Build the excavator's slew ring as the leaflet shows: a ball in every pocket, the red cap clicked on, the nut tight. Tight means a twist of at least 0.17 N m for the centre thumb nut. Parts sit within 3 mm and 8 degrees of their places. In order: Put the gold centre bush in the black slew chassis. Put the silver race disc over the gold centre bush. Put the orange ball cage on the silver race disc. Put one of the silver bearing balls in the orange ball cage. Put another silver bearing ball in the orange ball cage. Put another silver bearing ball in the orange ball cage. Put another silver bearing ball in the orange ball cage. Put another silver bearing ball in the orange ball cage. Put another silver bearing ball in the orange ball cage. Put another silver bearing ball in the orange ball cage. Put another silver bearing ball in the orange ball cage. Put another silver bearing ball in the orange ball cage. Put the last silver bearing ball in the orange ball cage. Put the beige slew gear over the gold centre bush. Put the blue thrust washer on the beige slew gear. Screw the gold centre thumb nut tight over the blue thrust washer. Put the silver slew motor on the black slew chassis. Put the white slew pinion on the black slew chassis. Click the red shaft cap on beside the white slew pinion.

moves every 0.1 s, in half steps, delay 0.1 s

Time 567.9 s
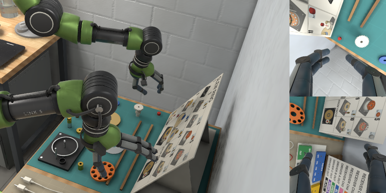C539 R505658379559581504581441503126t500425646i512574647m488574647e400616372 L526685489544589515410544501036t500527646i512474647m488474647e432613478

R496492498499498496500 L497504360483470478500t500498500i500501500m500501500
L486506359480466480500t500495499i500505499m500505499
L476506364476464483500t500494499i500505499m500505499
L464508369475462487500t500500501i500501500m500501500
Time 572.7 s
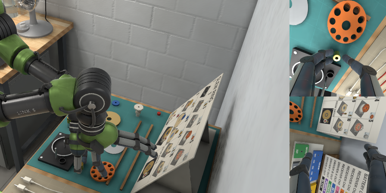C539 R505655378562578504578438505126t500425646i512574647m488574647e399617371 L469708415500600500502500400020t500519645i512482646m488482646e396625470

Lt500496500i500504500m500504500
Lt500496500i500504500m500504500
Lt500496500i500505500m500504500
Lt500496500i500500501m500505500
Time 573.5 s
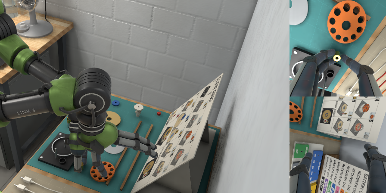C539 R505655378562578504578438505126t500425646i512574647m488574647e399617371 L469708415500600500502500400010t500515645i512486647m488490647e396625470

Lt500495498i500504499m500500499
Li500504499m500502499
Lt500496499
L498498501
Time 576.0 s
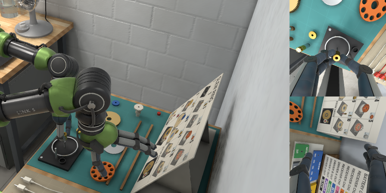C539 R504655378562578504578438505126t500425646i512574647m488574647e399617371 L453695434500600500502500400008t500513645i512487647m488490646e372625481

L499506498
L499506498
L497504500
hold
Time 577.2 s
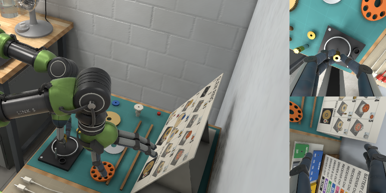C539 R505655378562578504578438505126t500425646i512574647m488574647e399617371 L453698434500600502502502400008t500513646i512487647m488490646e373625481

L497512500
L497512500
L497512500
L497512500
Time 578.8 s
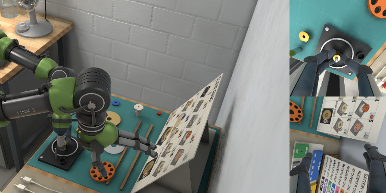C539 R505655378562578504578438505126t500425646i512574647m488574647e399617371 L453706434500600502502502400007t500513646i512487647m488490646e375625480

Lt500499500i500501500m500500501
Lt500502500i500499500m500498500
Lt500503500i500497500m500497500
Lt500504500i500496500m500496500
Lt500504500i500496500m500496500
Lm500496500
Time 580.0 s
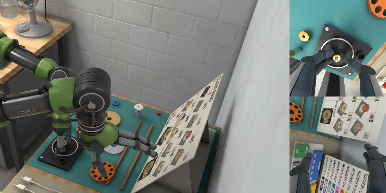C539 R505655378562578504578438505126t500425646i512574647m488574647e399617371 L453706434500600502502502400022t500520646i512481647m488482647e375625480

L555468513t500520500i500479500m500479500
L588476518497500500500
L612486524
L625494527
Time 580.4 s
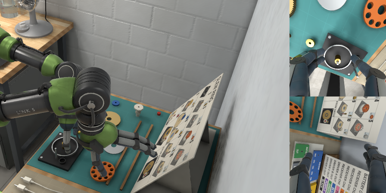C539 R504655378562578504578438505126t500425646i512574647m488574647e399617371 L460702435500600502502502400068t500543646i512458647m488458647e379626478

L632498529
L626502528500500500500
L618508527
L596516522499498498500
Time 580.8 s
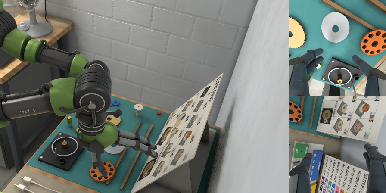C539 R505655378562578504578438505126t500425646i512574647m488574647e399617371 L481701440500600501502501400072t500545646i512456647m488456647e398625474

L565524515
L533522507499500498500
L512514503
hold
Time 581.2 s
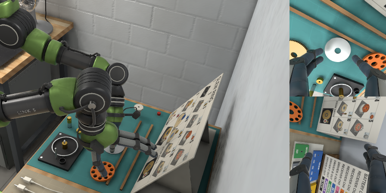C539 R505655378562578504578438505126t500425646i512574647m488574647e398617371 L494705443500600500503500400072t500545646i512456647m488456647e412622472

hold
hold
hold
L497508500
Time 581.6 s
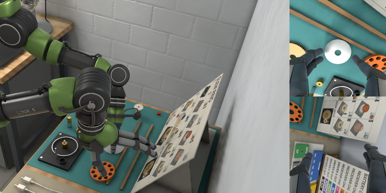C539 R504655378562578504578438505126t500425646i512574647m488574647e398617371 L494706443500600500503500400072t500545646i512456647m488456647e413621472

L497516500
L497522500
L497518500
L497512500
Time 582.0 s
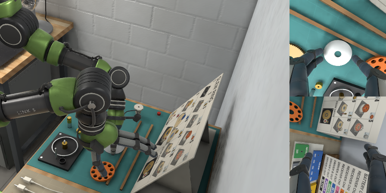C539 R505655378562578504578438505126t500425646i512574647m488574647e398617371 L494708443500600500503500400072t500545646i512456647m488456647e413621472

hold
hold
Lt500497500i500504500m500504500
Lt500496500m500505500
L497498500501500502500i500504500m500505500
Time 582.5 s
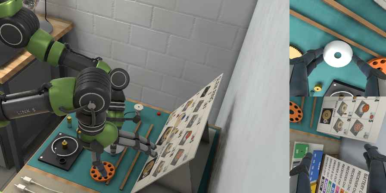C539 R505655378562578504578438505126t500425646i512574647m488574647e398617371 L494710443500600500503500400070t500545646i512457647m488457647e414621472

Lt500500499i500501500m500501500
Lt500496500i500503500m500503500
Lt500495500i500504500m500503500
Lt500494500i500505500m500505500
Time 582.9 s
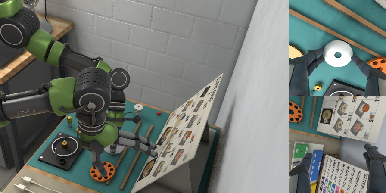C539 R505655378562578504578438505126t500425646i512574647m488574647e398617371 L494709443500600500503500400067t500543646i512458647m488459647e414621472

Lt500494499i500506499m500505499
Lt500493499i500507499m500506499
Lt500493499i500507499m500507499
Lt500493499i500507499m500508499
L499490498t500492499i500508499
L496474498t500491499m500509499
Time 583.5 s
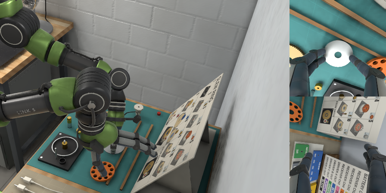C539 R505655378562578504578438505126t500425646i512574647m488574647e398617371 L494709443500600500503500400058t500537645i512462646m488462646e414621472

L488442497
L474416495
L444408490
L414416484
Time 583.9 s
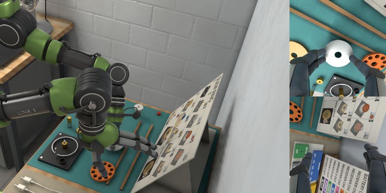C539 R505655378562578504578438505126t500425646i512574647m488574647e398617371 L493702442500600500503500400058t500538645i512462646m488462646e410622472

L385442476
L369466472500500500500
L359486473
L362498473
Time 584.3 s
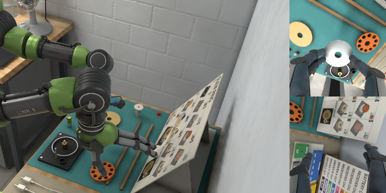C539 R504655378562578504578438505126t500425646i512574647m488574647e398617371 L477692439500600500503500400058t500538645i512462646m488463646e392625475

L378516476
L401534481
L435544488
L465542494
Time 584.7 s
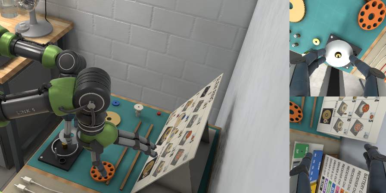C539 R504655378562578504578438505126t500425646i512574647m488574647e399617371 L457693435500600501503501400058t500538645i512462646m488463646e375625479

L488528497
L497514500
hold
hold
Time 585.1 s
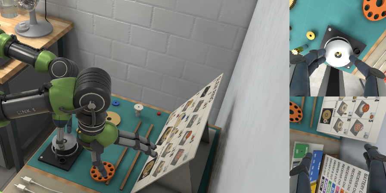C539 R505655378562578504578438505126t500425646i512574647m488574647e399617371 L453699434500600500503500400058t500538645i512462646m488463646e373625480

hold
hold
L498500501
L498504501500500497500
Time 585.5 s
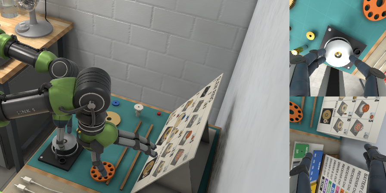C539 R504655378562578504578438505126t500425646i512574647m488574647e399617371 L453699434500600500503500400058t500538645i512462646m488463646e373625480

L498506501
L498508501
hold
hold
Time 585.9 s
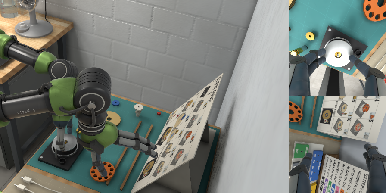C539 R505655378562578504578438505126t500425646i512574647m488574647e399617371 L453700434501600500503500400058t500538645i512462646m488463646e373625480

hold
L498500501
L496500501
hold
L496500498
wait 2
L500500500
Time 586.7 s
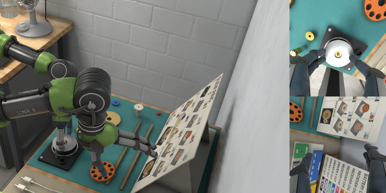C539 R505655378562578504578438505126t500425646i512574647m488574647e399617371 L453701434501600500503500400058t500538645i512462646m488463646e372625481

L500502500
L500506500
L498508501
L498510501
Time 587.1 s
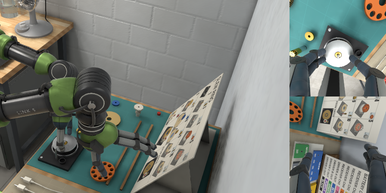C539 R505655378562578504578438505126t500425646i512574647m488574647e399617371 L453702434501600500503500400058t500538645i512462646m488463646e373625480

L497510500
L497510500
L497510500
L497508500
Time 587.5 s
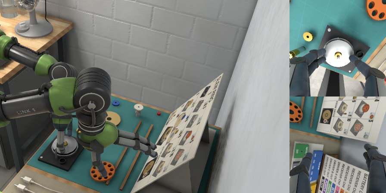C539 R505655378562578504578438505126t500425646i512574647m488574647e399617371 L453703434501600500503500400058t500538645i512462646m488463646e373625480

L499506498
hold
hold
hold
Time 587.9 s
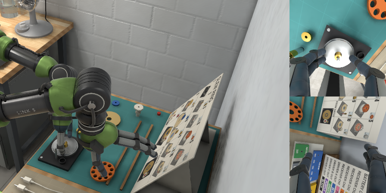C539 R505655378562578504578438505126t500425646i512574647m488574647e399617371 L453705434501600500503500400058t500538645i512462646m488463646e374625480

Lm500508499
Lt500494500i500505500m500505500
Lt500499500i500501500m500501500
Lt500504500i500497500m500497500
Lt500505500i500496500m500496500
hold
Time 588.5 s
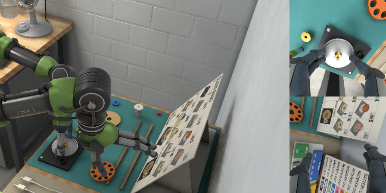C539 R505655378562578504578438505126t500425646i512574647m488574647e399617371 L453705434501600500503500400058t500538645i512462647m488462646e374625480

Lt500502500i500498500m500498500
L498500501
L498498501t500503500i500497500m500497500
L505492496
L513484490
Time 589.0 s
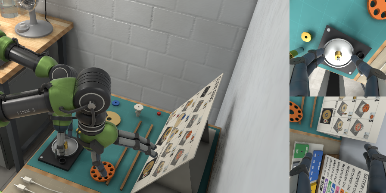C539 R505655378562578504578438505126t500425646i512574647m488574647e399617371 L453705434501600500503500400068t500543645i512458647m488458646e374625480

L536480475498496497500
L558482460498490494500
L581486447497486492500
L592492439497484492500
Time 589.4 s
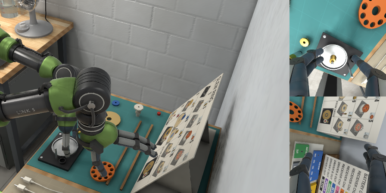C539 R504655378562578504578438505126t500425646i512574647m488574647e399617371 L459702430503600500506499400071t500545645i512456647m488457646e377625479

L599494435495484491500
L600498433495486491500
L593500437494486489500
L583504443495488491500
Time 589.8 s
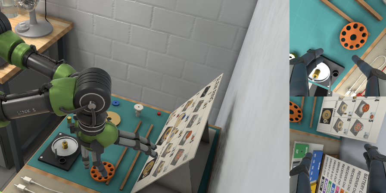C539 R505655378562578504578438505126t500425646i512574647m488574647e399617371 L476702420507600498514497401071t500545645i512456647m488457646e391626473

L561508458497490492500
L542510472
hold
L508502494499498498500
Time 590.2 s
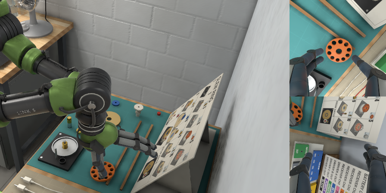C539 R505655378562578504578438505126t500425646i512574647m488574647e398617371 L486703413511599497519495402071t500545645i512456647m488457646e401624468

hold
hold
hold
L498510501
L500518500
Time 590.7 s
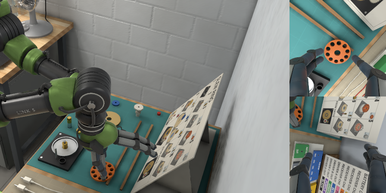C539 R504655378562578504578438505126t500425646i512574647m488574647e398617371 L487704412511599497520494402071t500545645i512456647m488457646e402624467

L500524500499500498500
L499520498
L497512500
hold
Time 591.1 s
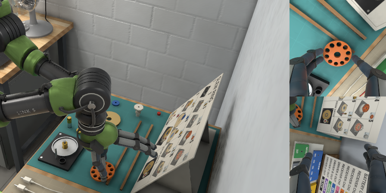C539 R505655378562578504578438505126t500425646i512574647m488574647e398617371 L487707412511599496520494402071t500545645i512456647m488457646e403623467

hold
Lt500496500i500504500m500504500
Lt500495500i500505500m500505500
Lt500495500i500505500m500505500
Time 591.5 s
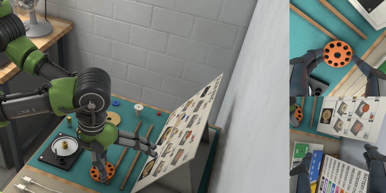C539 R505655378562578504578438505126t500425646i512574647m488574647e398617371 L487708412512599496520494402068t500543645i512458647m488458646e404623467

Lt500495500i500505500m500505500
Lt500495500i500505500m500505500
Lt500495500i500505500m500505500
Lt500495500i500505500m500505500
Lt500495500i500505500m500500501
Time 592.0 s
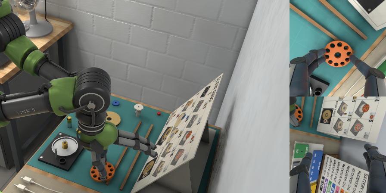C539 R504655378562578504578438505126t500425646i512574647m488574647e398617371 L487707412512599496520494402058t500537646i512462647m488462647e404623467

Lt500498500i500501500m500501500
Lt500494499i500505499m500505499
Lt500491498i500508499m500508499
Lt500489498i500509499m500509499
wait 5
L497490500
L496474501500502500500
L489446506501504502500
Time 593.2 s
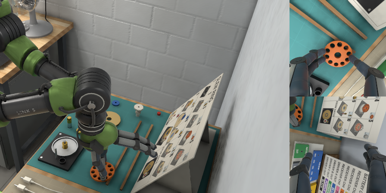C539 R505655378562578504578438505126t500425646i512574647m488574647e399617371 L487707412512599496520494402057t500536645i512462647m488462647e403623467

L478424514501508504500
L455416530502510506500
L427424547503512508500
L403448561505512509500
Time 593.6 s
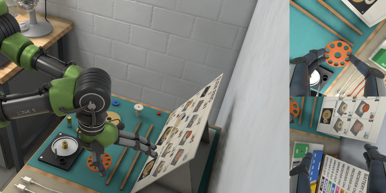C539 R505655378562578505578438505126t500425646i512574647m488574647e398617371 L483696415509599496516495401057t500537645i512462647m488462647e399624469

L392470569505514509500
L385488574505514509500
L387500573505514509500
L400518563503512508500
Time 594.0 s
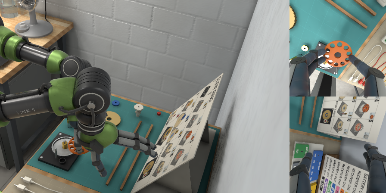C539 R504655378562578505578438505126t500425646i512574647m488574647e398617371 L466690426505600498508497400057t500536645i512462647m488462647e384626476

L420536550503510508500
L449544529502508506500
L474542515
L491528505
